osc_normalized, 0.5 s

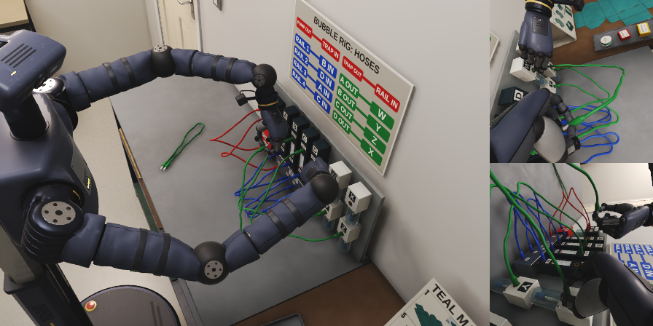R 744 -123 251, 66 20 -73, -29 96 0, 5, tips 17 33 123, 15 61 126, 7 45 63, -10 43 56, -22 41 51. L 623 44 271, -25 15 -95, -44 86 26, 0, tips 17 -36 106, 19 -56 108, 7 -45 63, -10 -43 56, -22 -42 51. Base. Camera 273 -831 1157, 22 67 -71, 95 -31 0

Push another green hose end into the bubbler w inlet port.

[-0.038, -0.004, 0.056, 0.009, -0.048, -0.156, 0.79, -0.006, -0.008, 0.003, -0.002, 0.008, 0.000, -0.006, 0.000, 0.045, 0.001, -0.011, 0.036, -0.001, -0.008, 0.035, 0.000, 0.000, 0.000, 0.000, 0.000, 0.000, 0.99, 0.000, 0.000, 0.000, 0.000, 0.000, 0.000, 0.000, 0.000, 0.000, 0.000, 0.000, 0.000, 0.000, 0.000, 0.000, 0.000, 0.000, 0.000]
